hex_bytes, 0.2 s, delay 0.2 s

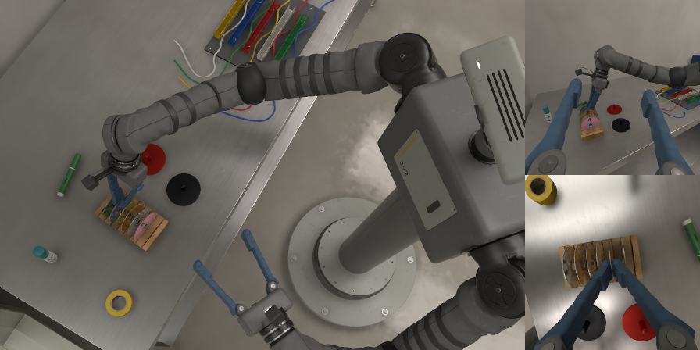R -292 1217 347, -21 93 -31, -83 0 56, 0. L -32 1001 182, -58 -2 81, 79 20 57, 100. Camera 1299, 4 94 33, 100 -4 0

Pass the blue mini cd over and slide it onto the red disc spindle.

8017DF62C81C7FE80FFFD7F07ED86B80080080B319
